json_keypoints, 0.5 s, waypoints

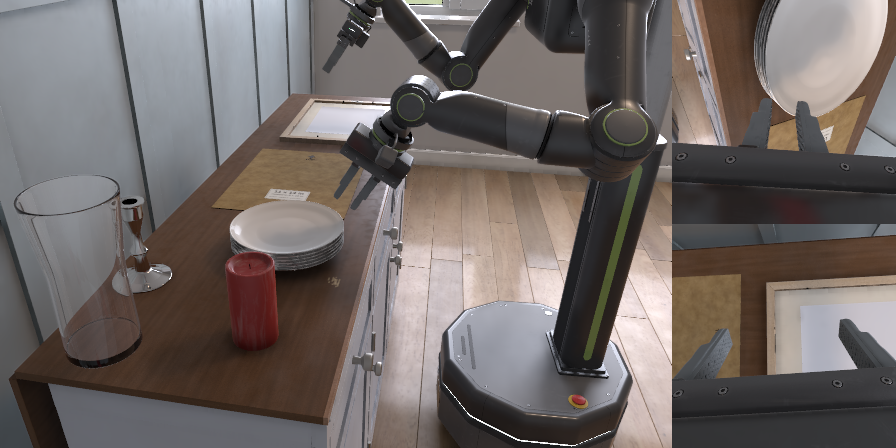R 607 -150 1022, 54 6 -84, 1 -100 -6, 110. L 495 432 918, 50 -11 -86, 85 -10 51, 24. Camera 403 1308 1329, 11 -88 -47, -99 -13 0
{"right": {"points": [541.7, -157.0, 1122.2, 605.7, -85.3, 1025.3, 607.6, -215.0, 1017.8]}, "left": {"points": [435.1, 445.2, 1020.8, 513.9, 429.6, 928.9, 476.3, 433.9, 906.5]}}

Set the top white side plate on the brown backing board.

{"right": {"points": [542.0, -157.4, 1122.1, 605.9, -85.7, 1025.1, 607.8, -215.5, 1017.6]}, "left": {"points": [434.6, 478.0, 1005.8, 513.4, 469.2, 913.1, 475.7, 473.8, 891.0]}}
